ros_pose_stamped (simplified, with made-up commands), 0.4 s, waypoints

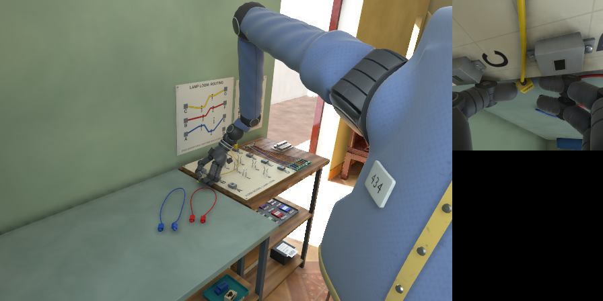R 379 -925 15, 57 18 -81, -35 94 -4, 24, tips 0 -24 159, 15 22 160, -15 23 160. Base. Camera 399 286 684, -10 -91 -40, -100 9 5
pose: {position: {x: 0.3795, y: -0.9254, z: 0.0155}, orientation: {x: -0.176, y: 0.934, z: 0.035, w: 0.310}}
gripper: {position: 0.0245}
thumb: {thumb_x: 0.0000, thumb_y: -0.0242, thumb_z: 0.1586}
index: {index_x: 0.0152, index_y: 0.0223, index_z: 0.1598}
middle: {middle_x: -0.0152, middle_y: 0.0231, middle_z: 0.1601}
base: {forward: 0.0000, left: 0.0000, turn_left: 0.000}

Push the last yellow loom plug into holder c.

pose: {position: {x: 0.3801, y: -0.9238, z: 0.0160}, orientation: {x: -0.177, y: 0.926, z: 0.049, w: 0.331}}
thumb: {thumb_x: 0.0000, thumb_y: -0.0241, thumb_z: 0.1586}
index: {index_x: 0.0152, index_y: 0.0223, index_z: 0.1599}
middle: {middle_x: -0.0152, middle_y: 0.0231, middle_z: 0.1600}
